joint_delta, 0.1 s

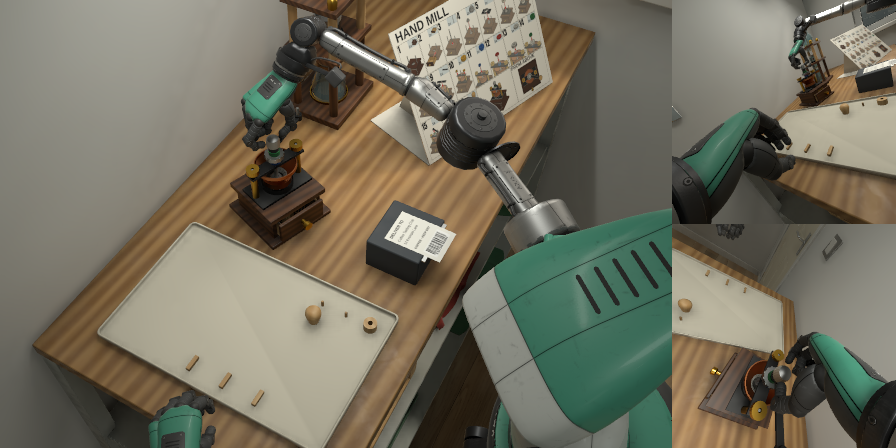R joints 124 52 -98 41 125 -87 -60, 620 -430 1047, 0 0 -100, 61 79 0, 19, tips 16 23 107, 17 70 108, 6 44 74, -10 40 66, -21 39 60. L joints 67 48 -43 94 115 -57 -35, 564 85 968, 1 -55 -83, -41 76 -51, 16, tips 15 -32 124, 21 -62 125, 4 -62 125, -13 -63 122, -28 -65 109. Torso joints 173. Base. Camera 256 473 2004, 16 -61 -78, -97 -25 -1

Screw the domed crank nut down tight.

R501499500499499499501499t500501500i500500500m500500500r500500500l501500500 L500500500500500500500501t500500500i500500500m500499500r500499500l500501500 B500500500
